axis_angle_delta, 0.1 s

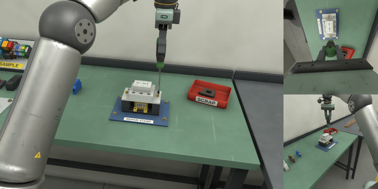R 579 -235 245, 0 0 -100, 100 3 0, 31. Camera -161 -262 535, 84 9 -54, 14 -99 4

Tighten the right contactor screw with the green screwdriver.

position: -0.1 0.1 0.0; rotation: 0.00 0.00 1.00 29.5; gripper: 2.2
